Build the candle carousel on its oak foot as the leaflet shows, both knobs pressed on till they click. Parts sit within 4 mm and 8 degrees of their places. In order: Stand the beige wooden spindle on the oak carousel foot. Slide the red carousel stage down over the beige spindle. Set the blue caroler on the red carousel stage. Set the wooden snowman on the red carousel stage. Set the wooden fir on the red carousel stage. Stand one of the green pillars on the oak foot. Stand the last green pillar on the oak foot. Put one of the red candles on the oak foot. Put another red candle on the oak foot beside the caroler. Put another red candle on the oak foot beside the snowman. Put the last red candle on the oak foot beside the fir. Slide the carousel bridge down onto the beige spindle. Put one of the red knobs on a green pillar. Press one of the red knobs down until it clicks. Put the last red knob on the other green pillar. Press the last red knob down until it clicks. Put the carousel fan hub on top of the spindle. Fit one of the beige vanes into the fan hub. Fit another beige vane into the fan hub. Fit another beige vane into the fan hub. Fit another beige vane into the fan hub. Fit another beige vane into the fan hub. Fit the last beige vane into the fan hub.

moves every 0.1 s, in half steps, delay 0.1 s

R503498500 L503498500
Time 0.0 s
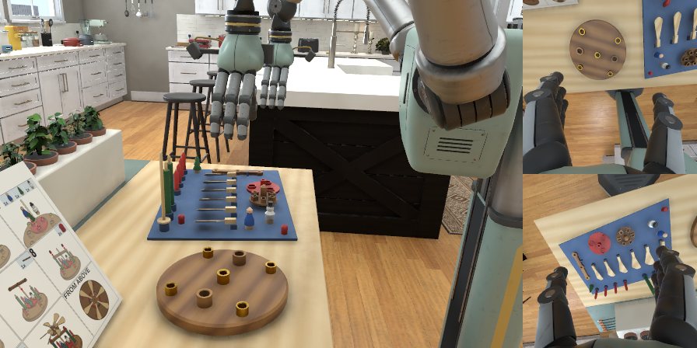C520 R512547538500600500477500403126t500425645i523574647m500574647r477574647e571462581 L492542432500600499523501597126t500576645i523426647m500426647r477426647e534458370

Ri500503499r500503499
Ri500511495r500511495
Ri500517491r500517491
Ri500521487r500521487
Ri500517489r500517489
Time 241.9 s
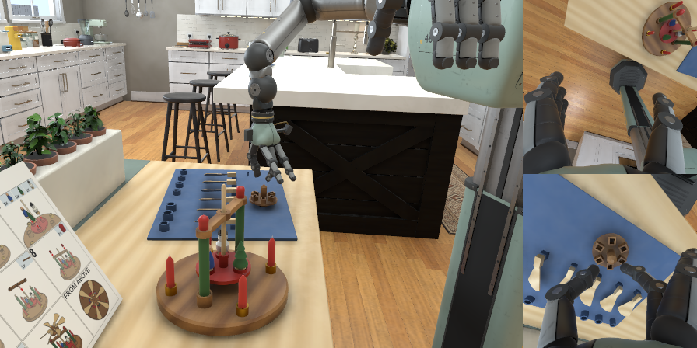C520 R503598524504600495561494421031t500475645i523601631m500523646r477603629e532486580 L538505358501600499473501596126t500576645i523426647m500426647r477426647e609426333

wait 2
R502498497
hold
R502498497
hold
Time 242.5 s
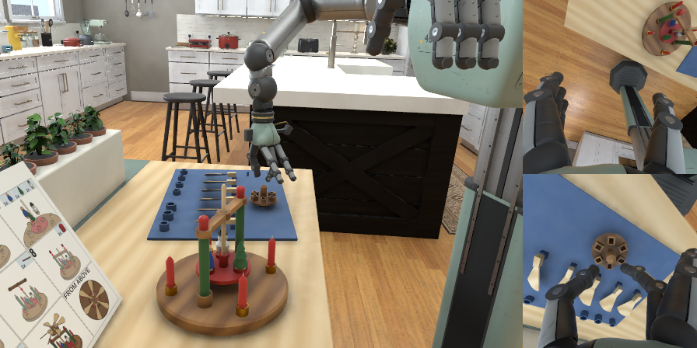C520 R503598523504600495561494421031t500475645i523601631m500523646r477603629e532486580 L538505358501600499473501596126t500576645i523426647m500426647r477426647e609426334

hold
hold
R507514498
R509530494e493522492
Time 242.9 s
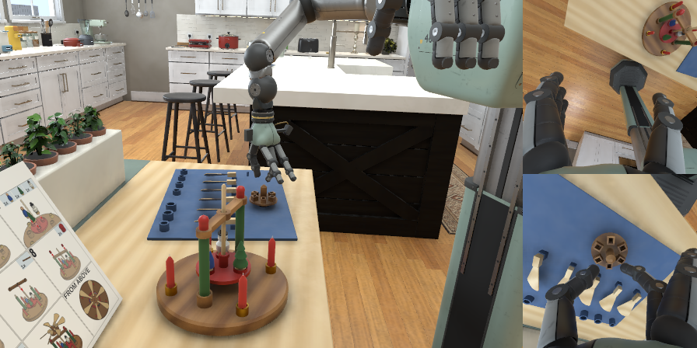C520 R503598523504600495561494421031t500475645i523601631m500523646r477603629e532486580 L538505358501600499473501596126t500576645i523426647m500426647r477426647e609426334

R506536495
R504532498499502502500
R502518501
R502504501
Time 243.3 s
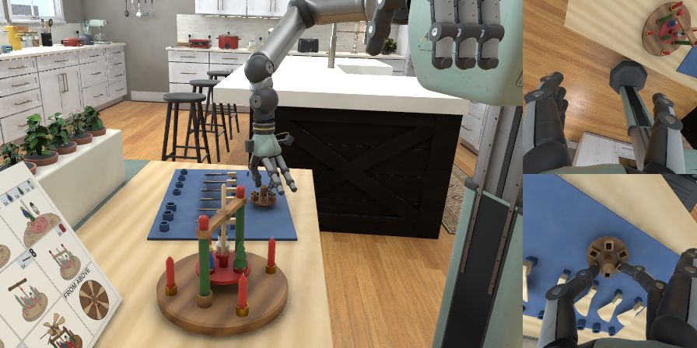C520 R504606522504600495560494421031t500475645i523601631m500523646r477603629e530490578 L538505358501600499473501596126t500576645i523426647m500426647r477426647e609426333

R503498500500500500500
R503498500t500501500i500502498m500499500
Rt500502499m500497499r500499501
Rt500508498i500499500m500487496r500496504
Rt500502500i500502498m500498500r500499500
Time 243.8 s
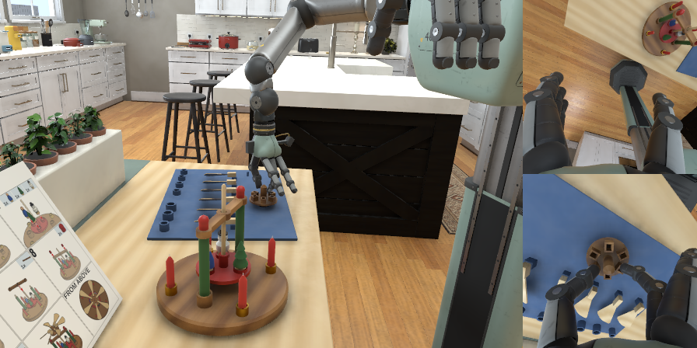C520 R504606522504600495560494421029t500475645i523600631m500523646r477603629e530491578 L538505358501600499473501596126t500576645i523426647m500426647r477426647e609426333

Rt500506499i500502498m500492498r500498502
Rt500498501i500503498m500505502r500502498
hold
Ri500504496
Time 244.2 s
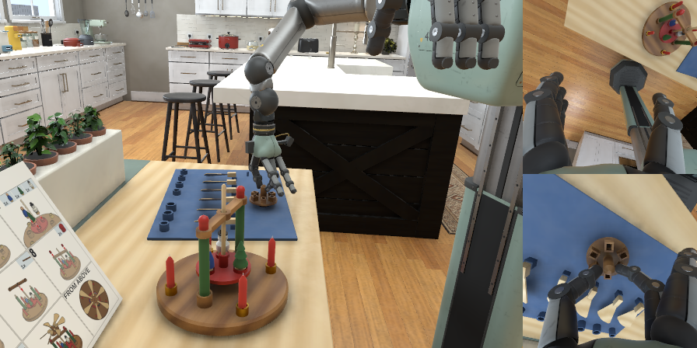C520 R504606522504600495560494421018t500480644i523598633m500516645r477601630e530491578 L538505358501600499473501596126t500576645i523426647m500426647r477426647e609426333

Rr500502498
hold
hold
R502502501
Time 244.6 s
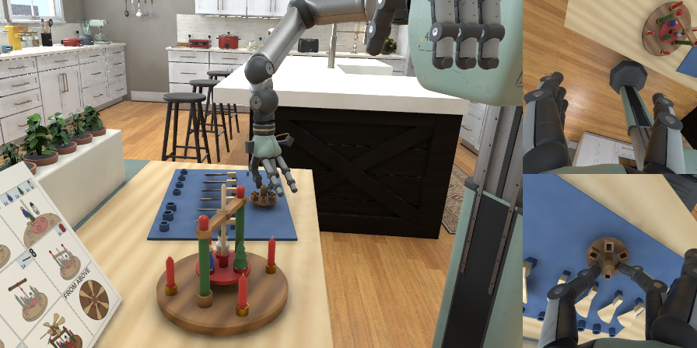C520 R504606522504600495560494421025t500478644i523601630m500520646r477600631e530491578 L538505358501600499473501596126t500576645i523426647m500426647r477426647e609426333

Rt500501500m500499500r500502498
R502502501t500504500m500496500
R500500500
Rt500504500m500496500
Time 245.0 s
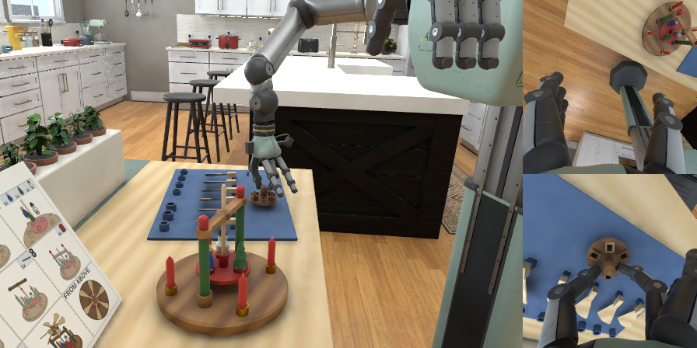C520 R504607523504600495560494421025t500478645i523602629m500520646r477600631e530491578 L538505358501600499473501596126t500576645i523426647m500426647r477426647e609426333

Rt500504500m500496500
Rt500504500m500496500
Rt500504500m500496500
Rt500504498i500500501m500492497
Rt500515493i500497503m500475488r500499500
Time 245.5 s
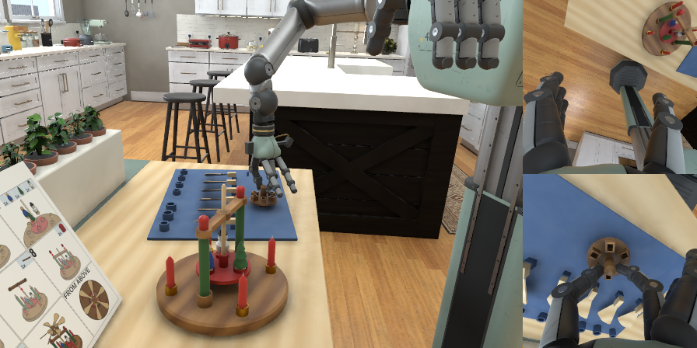C520 R504607523504600495560494421015t500483645i523602629m500516647r477600632e530491578 L538505358501600499473501596126t500576645i523426647m500426647r477426647e609426333

Rt500524487i500494505m500463477r500496503
Ri500494505r500494505
Rt500524488i500494505m500465479r500495504
Ri500494505r500497502
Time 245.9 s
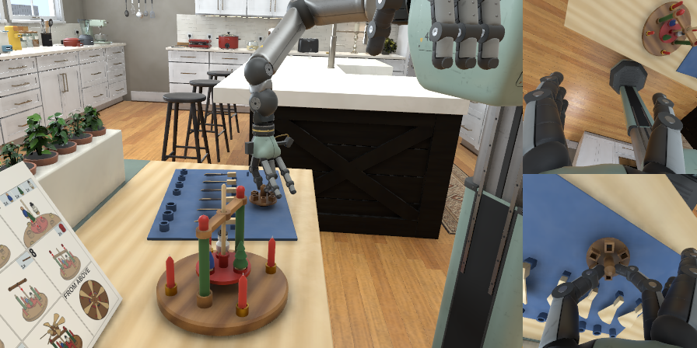C520 R504607523504600495560494421011t500485644i523598633m500513646r477593637e530491578 L538505358501600499473501596126t500576645i523426647m500426647r477426647e609426333

Ri500493505m500464478r500497502
Ri500493505
R503494500r500497502
R503478500i500495503m500465479
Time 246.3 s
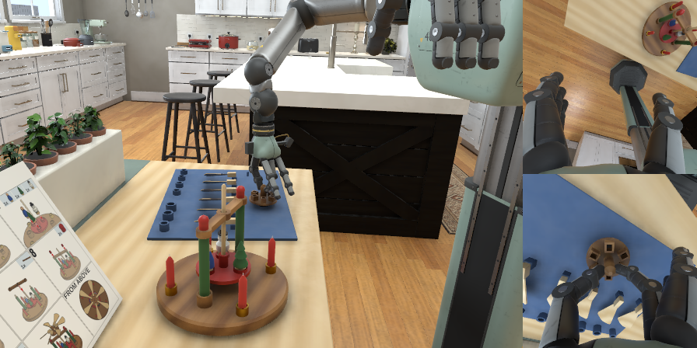C520 R504607523504600495560494421011t500485644i523590639m500513646r477590639e530491578 L538505358501600499473501596126t500576645i523426647m500426647r477426647e609426333

R501454498
R499424492500498500500
R495402481500496500500t500523489i500497501
R489394461500490500500
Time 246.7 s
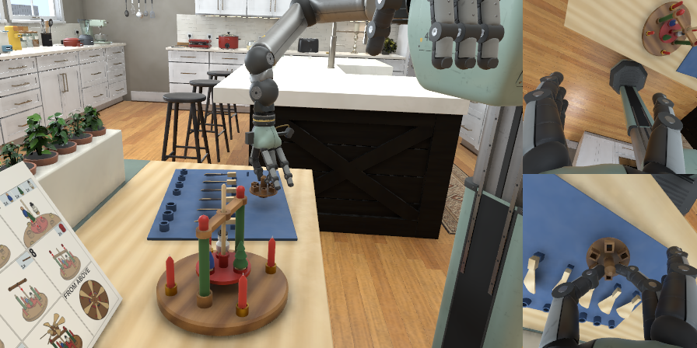C520 R504597522504600495561494421011t500485644i523585642m500513646r477587641e532488580 L538505358501600499473501596126t500576645i523426647m500426647r477426647e609426333

R484398442501484498500i500497502e461462468
R475414421501480498500i500495502e437458447
R470430404501480498500e423450423
R467448394501480498500i500498501e421450412
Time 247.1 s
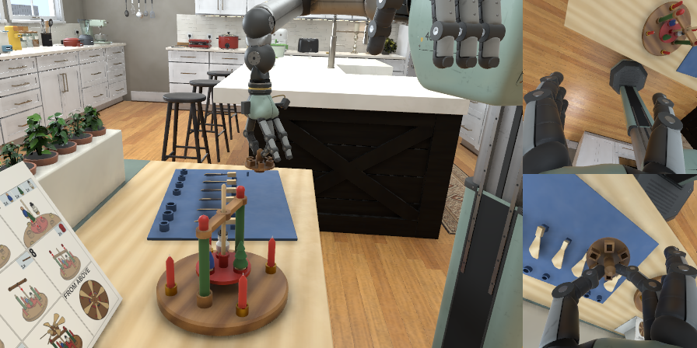C520 R501578513504600495567494426011t500485644i523583643m500513646r477587641e526480575 L539504358501600499473501596126t500576645i523426647m500426647r477426647e609426333

R467460389500480500500i500498501e427460404
R468466387500480500500e434456392
R468466390500480500500e445452387
R467464389500480500500e453466386
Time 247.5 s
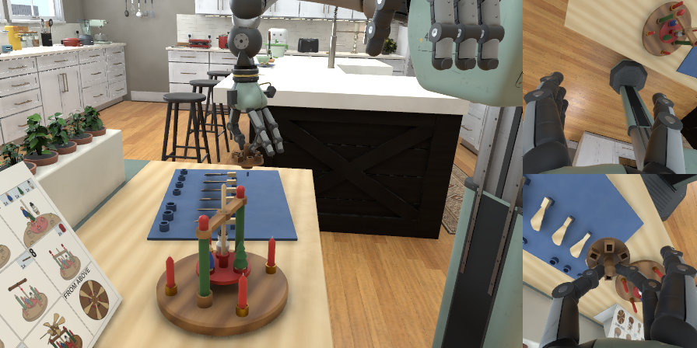C520 R492567486505600496579494439011t500485644i523578645m500513646r477587641e510470554 L538505358501600499473501596126t500576645i523426647m500426647r477426647e609426333

R465466388498480499500e463478391
R467468389497480500500e473480391
R465466388499480502500e480480384
R467466392500480500500e489482383
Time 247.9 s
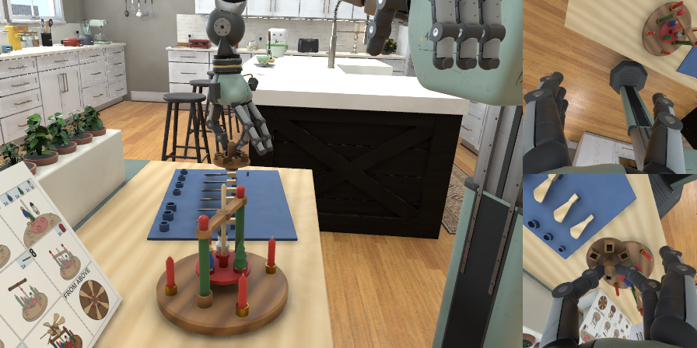C520 R485560465506600497586493450011t500485644i523578645m500513646r477587641e502464529 L538505358501600499473501596126t500576645i523426647m500426647r477426647e609426333

R467466392500480500500e502468376
R468468397499480502500e512468376
R470468404499482502500
R477474422499486502500
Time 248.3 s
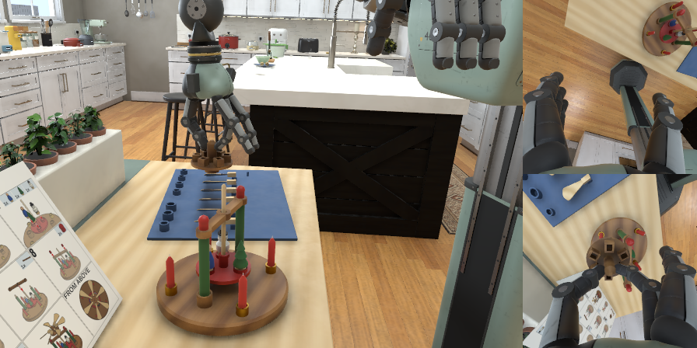C520 R476552438507600498594493466011t500485644i523578645m500513646r477587641e502457503 L538505358501600499473501596126t500576645i523426647m500426647r477426647e609426333

R483484447499490502500
R491494473
R498500493
hold
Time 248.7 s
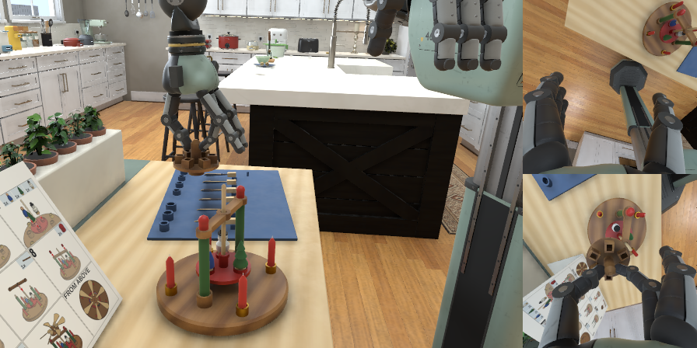C520 R472549424507600499596493473011t500485644i523578645m500513646r477587641e505457487 L538505357501600500473501596126t500576645i523426647m500426647r477426647e609426333

hold
hold
hold
hold
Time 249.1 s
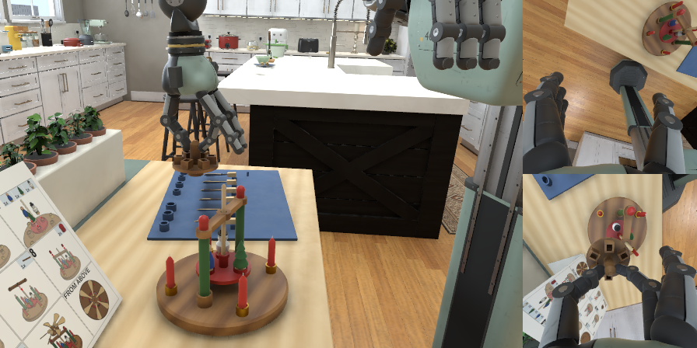C520 R472549424507600498596493473011t500485644i523578645m500513646r477587641e505457487 L538505358501600499473501596126t500576645i523426647m500426647r477426647e609426333

R502500504500498500500
R502500507
hold
hold
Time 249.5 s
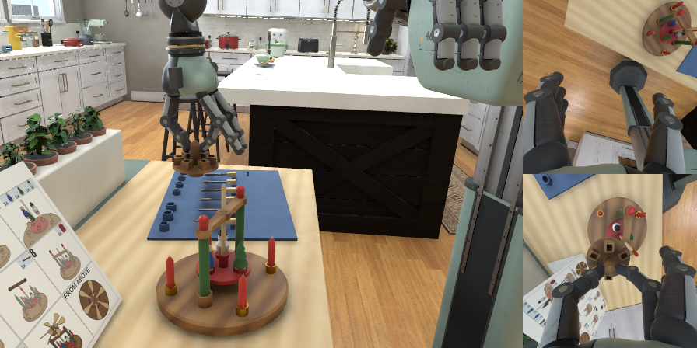C520 R472549424507600499596493474011t500485644i523578645m500513646r477587641e505457487 L538505358501600500473501596126t500576645i523426647m500426647r477426647e609426333

hold
hold
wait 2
R521498499
R539498495
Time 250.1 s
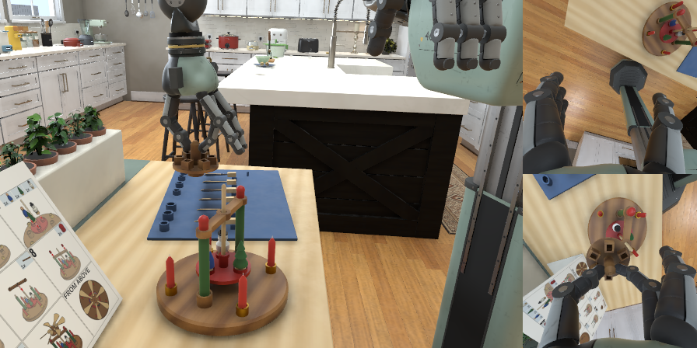C520 R472549424507600498596493474011t500485644i523578645m500513646r477587641e505457487 L538505358501600500473501596126t500576645i523426647m500426647r477426647e609426333

R550498490
R553500490498502499500
R542508492
R526516495
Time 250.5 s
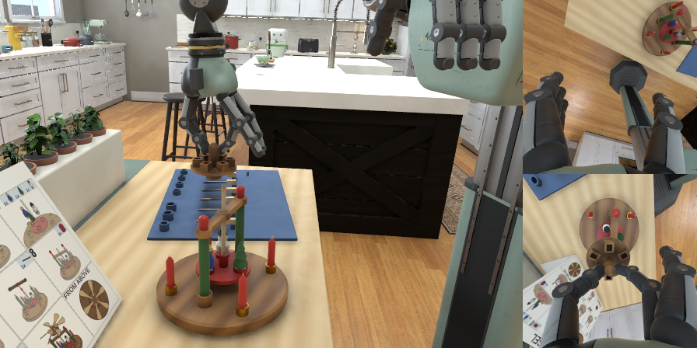C520 R481549422507600498596493473011t500485644i523578645m500513646r477587641e505457489 L539505358501600500473501596126t500576645i523426647m500426647r477426647e609426333

R513516500
R504514501
R502512504
R502508504
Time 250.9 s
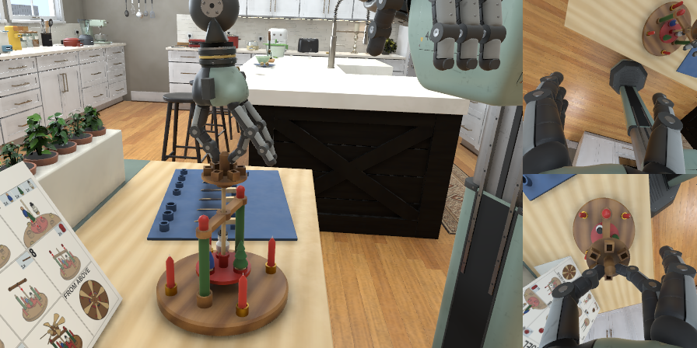C520 R485553421507600498596493473011t500485644i523578645m500513646r477587641e504459489 L538505358501600500473501596126t500576645i523426647m500426647r477426647e609426333

R502504504
hold
hold
hold
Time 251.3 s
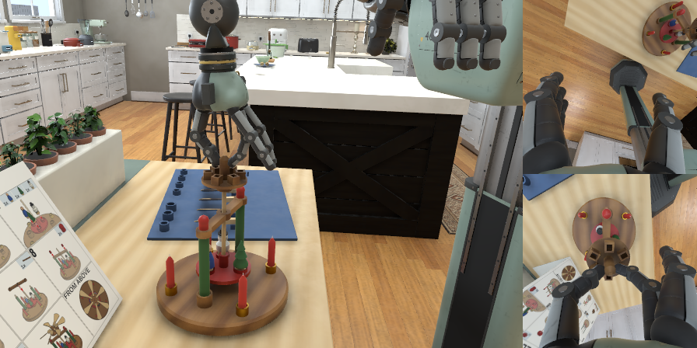C520 R485554421507600498596493473011t500485644i523578645m500513646r477587641e504460489 L539505358501600500473501596126t500576645i523426647m500426647r477426647e609426333

hold
R502512501500498500500
R502524501
R502524504
R502516504t500517493m500473486
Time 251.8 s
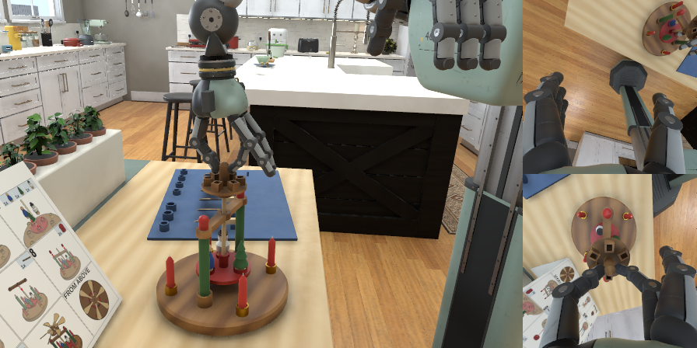C520 R485558421507600498596492474011t500485644i523578645m500513646r477587641e504462489 L539505358501600500473501596126t500576645i523426647m500426647r477426647e609426333

Rt500506498m500490496
Rt500499500m500500501
Rm500501500
Rt500499500
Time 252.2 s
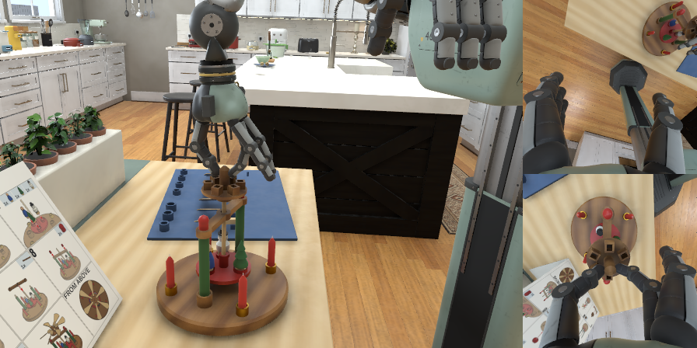C520 R485559421507600498596493474014t500484644i523578645m500515647r477587641e503463489 L539505358501600500473501596126t500576645i523426647m500426647r477426647e609426333

Rt500499500m500500499
Rt500497500m500502499
Rt500497500
Rt500497500m500502500
Ri500509495m500502500r500506496
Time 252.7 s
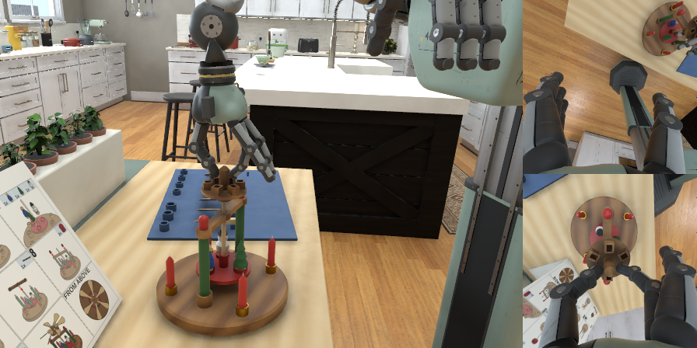C520 R485560421507600498596493474018t500482644i523578645m500517646r477587641e503463489 L538505358501600500473501596126t500576645i523426647m500426647r477426647e609426333

Ri500514492m500502501r500508494
Rt500499501i500514492r500511492
Rt500499501i500513491m500502501
Ri500511492m500501500r500507494
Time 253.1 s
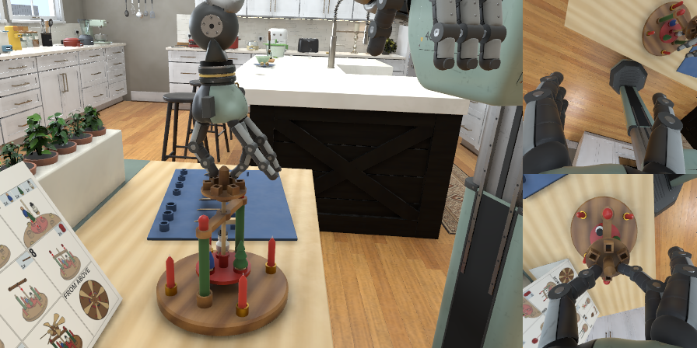C520 R485559421507600498596493474022t500479644i523589639m500519646r477593637e503463489 L538505358501600500473501596126t500576645i523426647m500426647r477426647e609426333

Rt500499500i500509493
R502496501t500498500m500501500r500504496
R502480501t500496500i500504497m500503500r500503498
R501464508t500501500m500499500
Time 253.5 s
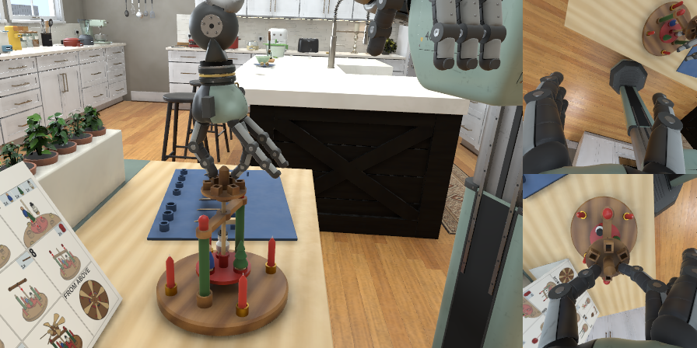C520 R485559421507600498596493474025t500478645i523600631m500520647r477597634e503463489 L538505358501600500473501596126t500576645i523426647m500426647r477426647e609426333

R500470540502506501500t500501500m500499500r500504497e499476534
R499486574502516501500t500502500r500504496e491484564
R496510600500522500500e485502592
R496530610498526499500r500503497
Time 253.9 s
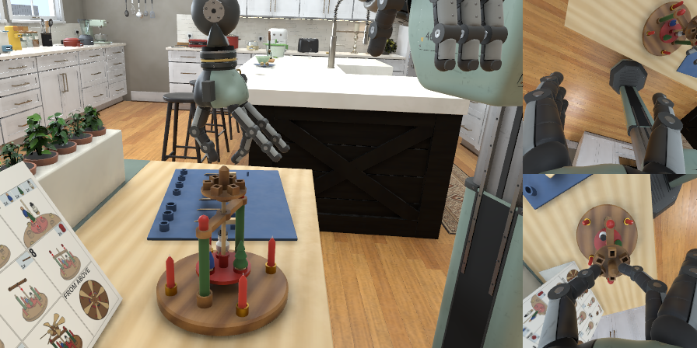C520 R484554428506600499595494469025t500478645i523603629m500520647r477600631e503459497 L539505357501600500473500596126t500576645i523426647m500426647r477426647e609426333

R495540615500528500500r500502498
R495540615500528500500
R497538613500526500500
R498538614500526500500e513524595
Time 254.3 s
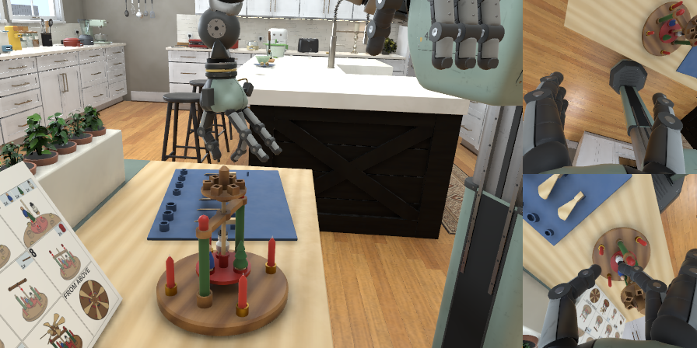C520 R483562453506600496587493450024t500478645i523603629m500520647r477599633e501463520 L538505358501600500473501596126t500576645i523426647m500426647r477426647e609426333

R498540612500526500500r500503498e519520587
R497540613500528500500
R497538613500528500500r500504496
R495538615503528500500r500503497
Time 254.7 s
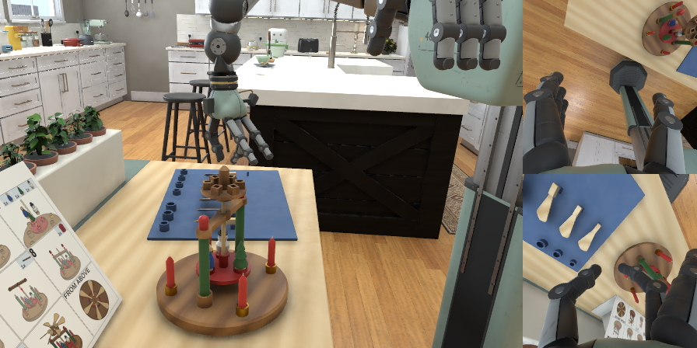C520 R482571477505600495575493434024t500478645i523603629m500520647r477600632e505468542 L539505358501600500473501596126t500576645i523426647m500426647r477426647e609426333

R497540613503526500500
R497540613500526500500e541522569
R495540612499528502500e547526571
R495538612502528501500e547540566
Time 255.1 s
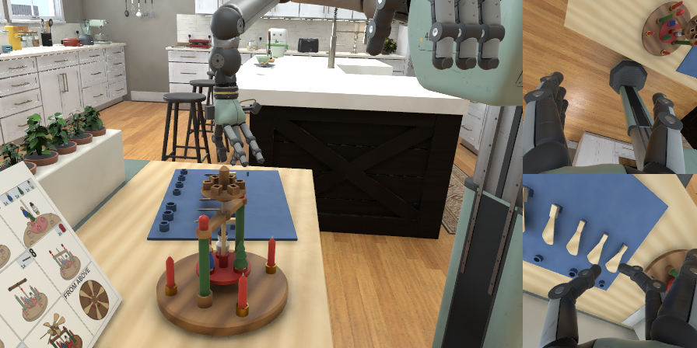C520 R481580502505600495559493420024t500478645i523603629m500520647r477602629e514474560 L538505358501600500473501596126t500576645i523426647m500426647r477426647e609426333

R497538613502528501500e549536560
R497538613502528501500e547522551
R497538613502526501500
R496540610500526500500e542528537 Le494500501
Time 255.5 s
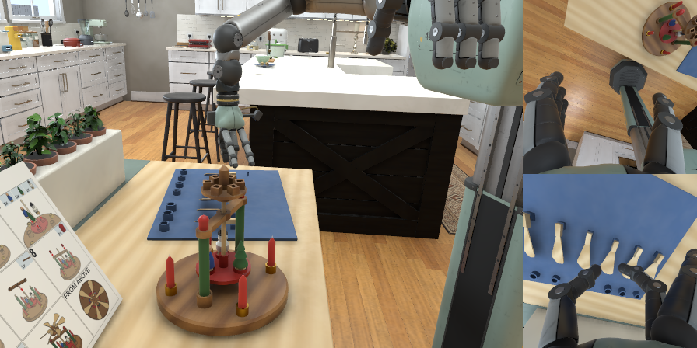C520 R479589527503600494541493409024t500478645i523603629m500520647r477602629e525481574 L538505358501600499473501596126t500576645i523426647m500426647r477426647e609426333

R498540612500528500500e539528532
R496538610502528501500
R497536606502526501500
R499534597502524501500
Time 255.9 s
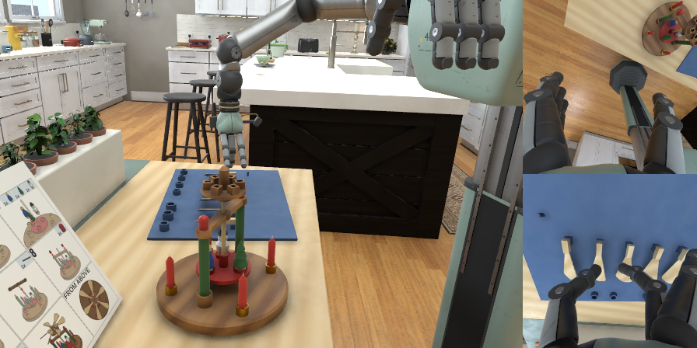C520 R478597548502600493524493403024t500478645i523603629m500520647r477602629e534486581 L538505358501600499473501596126t500576645i523426647m500426647r477426647e609426333

R499526580502520501500
R499518557502514501500
R500514530
R501508508
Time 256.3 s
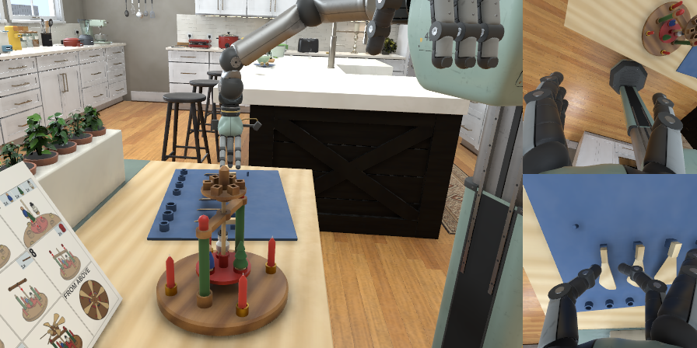C520 R477604568501600494507494400024t500478645i523603629m500520647r477602629e536489583 L538504358501600499473501596126t500576645i523426647m500426647r477426647e609426333

hold
R502498497
hold
R501498498500502500500
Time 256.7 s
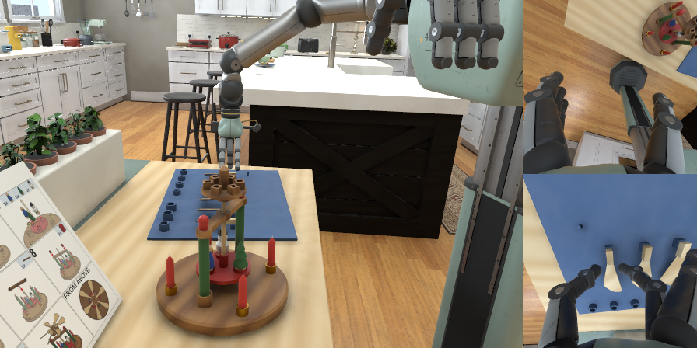C520 R477606570501600494506494400024t500478645i523603629m500520647r477602629e536489583 L538505358501600499473501596126t500576645i523426647m500426647r477426647e609426333

hold
hold
hold
hold
R502496497
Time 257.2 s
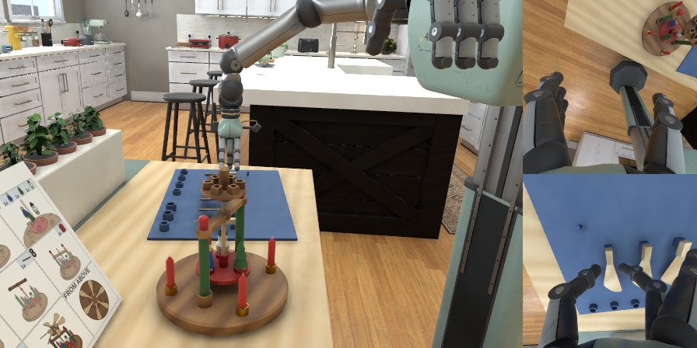C520 R477606570501600494505494400024t500478645i523603629m500520647r477602629e536489583 L538505358501600499473501596126t500576645i523426647m500426647r477426647e609426333

hold
R502496497
hold
hold
hold
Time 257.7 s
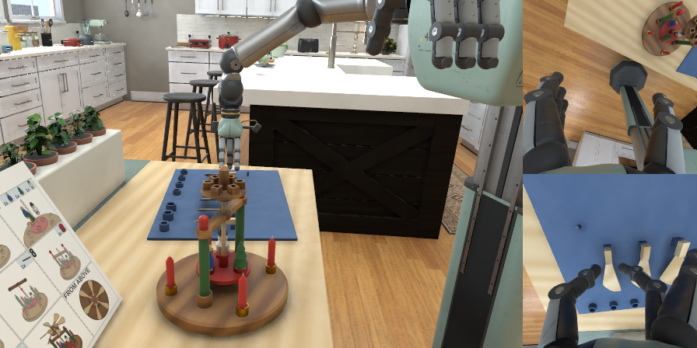C520 R477606569501600494505494400024t500478645i523603629m500520647r477602629e536489583 L538505358501600499473501596126t500576645i523426647m500426647r477426647e609426333

R501512498499498502500
R502526497
R504530498
R503526500
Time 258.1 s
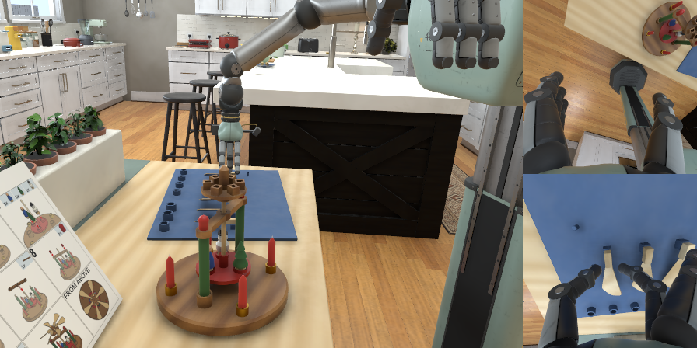C520 R477610569500600493506493400024t500478645i523603629m500520647r477602629e535490582 L538505358501600499473501596126t500576645i523426647m500426647r477426647e609426333

R503516500
hold
hold
Rt500502500m500498500
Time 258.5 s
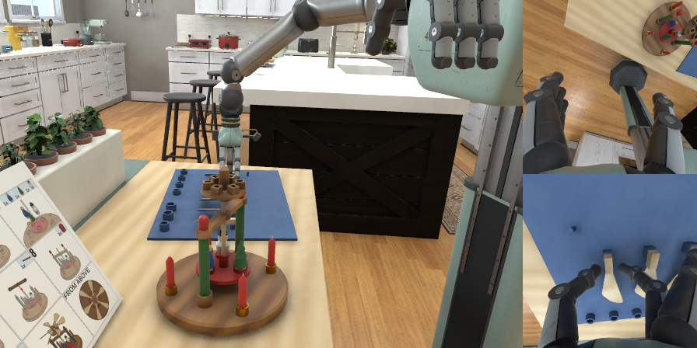C520 R477613569500600493506493400024t500478645i523603629m500520647r477602629e534492581 L538505358501600499473501596126t500576645i523426647m500426647r477426647e609426333

Rt500503499m500496499r500500501
Rt500507498i500497502m500489497r500496504
Rt500501500i500500499m500498500r500499500
Ri500501499m500502501
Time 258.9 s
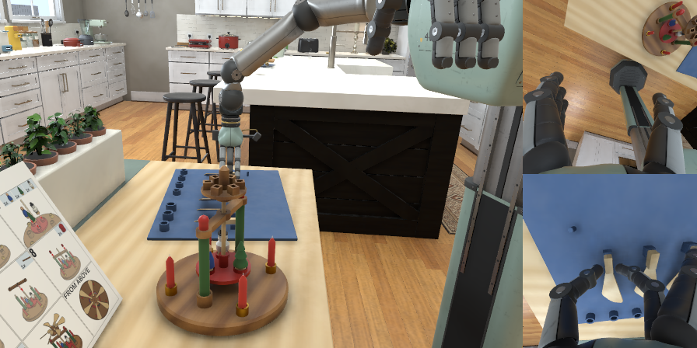C520 R477613569500600493506493400014t500482644i523601631m500514645r477601631e534492581 L538505358501600499473501596126t500576645i523426647m500426647r477426647e609426333

Rr500503497
hold
Rr500504496
R501500498r500504496
R502502501t500501500m500498500r500503497
